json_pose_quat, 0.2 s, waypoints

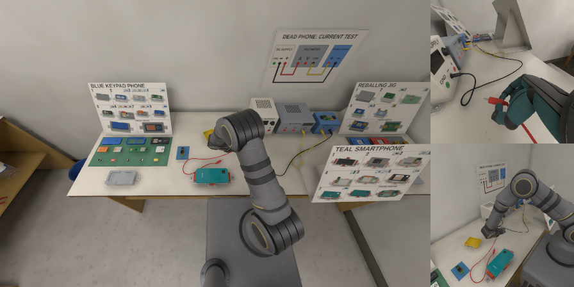R 469 8 50, 64 -31 -70, -58 -80 -17, 2, tips 14 26 90, 16 45 92, 5 37 53. Base. Camera 12 159 736, 57 0 -82, 0 -100 0
{"arm": {"position": [0.469, 0.008, 0.050], "rotation": [0.042, 0.868, -0.313, 0.384], "gripper": 0.002, "thumb": [0.014, 0.026, 0.090], "index": [0.016, 0.045, 0.092], "middle": [0.005, 0.037, 0.053]}, "base": [0.000, 0.000, 0.000]}

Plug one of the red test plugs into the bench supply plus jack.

{"arm": {"position": [0.482, -0.052, 0.052], "rotation": [-0.036, 0.889, -0.240, 0.389], "gripper": 0.000, "thumb": [0.017, 0.046, 0.078], "index": [0.021, 0.025, 0.075]}}
